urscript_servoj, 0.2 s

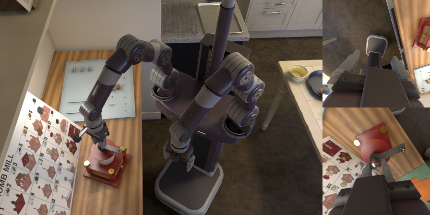R joints 13 14 27 93 0 45 167, 441 -279 233, 1 0 -100, 0 100 0, 31. L joints -25 7 16 117 0 40 25, 346 56 254, 0 0 -100, 0 -100 0, 94. Torso joints 798. Base. Camera 847 290 1292, -53 -33 -78, -54 84 0
servoj([0.2312, 0.2420, 0.4790, 1.6223, 0.0009, 0.7839, 2.9096]) # right
rq_move(171) # right
servoj([-0.4331, 0.1179, 0.2777, 2.0416, 0.0012, 0.7037, 0.4319]) # left
rq_move(0) # left
set_torso([0.798])
set_base([0.000, 0.000, 0.0000])

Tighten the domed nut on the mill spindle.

servoj([0.2356, 0.2327, 0.4830, 1.6335, 0.0051, 0.7800, 2.6930]) # right
